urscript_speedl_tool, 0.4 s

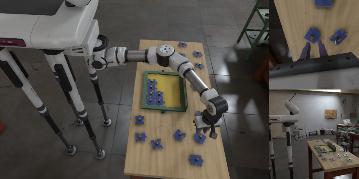R 325 857 418, -1 100 0, -99 -1 -15, 26. Base. Camera 916, 0 78 62, 100 0 0

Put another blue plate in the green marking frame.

speedl(in_tool([0.021, -0.007, 0.028, 0.00, -0.01, 0.02]), a=5)
rq_move(195)
set_base([0.000, 0.000, 0.000])
